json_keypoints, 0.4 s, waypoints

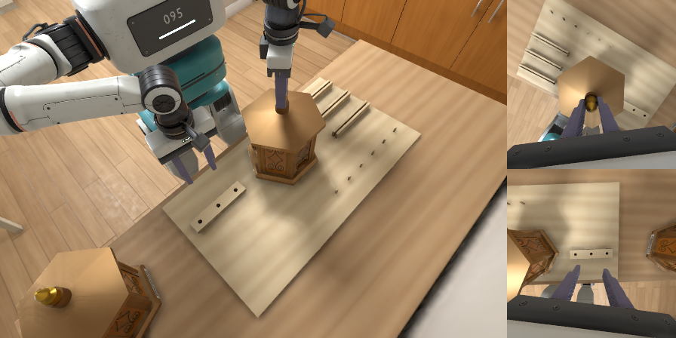R 397 -149 212, 0 0 -100, -8 -100 0, 54. L 392 116 269, 0 0 -100, 68 -74 0, 29. Base. Camera 776 -225 781, -45 27 -85, 62 78 -8
{"right": {"points": [396.7, -149.4, 332.4, 399.7, -112.4, 212.4, 394.0, -186.5, 212.5]}, "left": {"points": [391.7, 116.4, 389.4, 408.2, 98.4, 269.3, 374.9, 134.5, 269.4]}, "base": [0.0, 0.0, 0.000]}

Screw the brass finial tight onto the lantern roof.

{"right": {"points": [396.8, -149.2, 331.9, 399.8, -112.3, 211.9, 394.0, -186.4, 212.0]}, "left": {"points": [392.8, 116.4, 389.4, 389.2, 96.7, 269.4, 396.0, 136.4, 269.4]}}
